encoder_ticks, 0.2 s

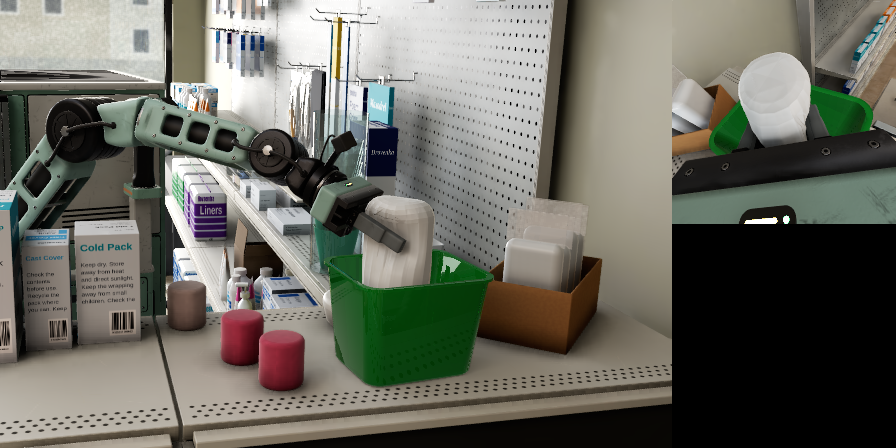R joints -41 33 -4 66 -19 16 23, 845 349 187, 78 47 -40, 52 -86 0, 37. Torso joints 952. Camera 1791 -313 477, -84 49 -23, 50 87 4
1578,2418,2002,2802,1831,2234,2312,37,952

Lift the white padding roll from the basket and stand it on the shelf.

1561,2419,1973,2818,1862,2215,2295,37,970
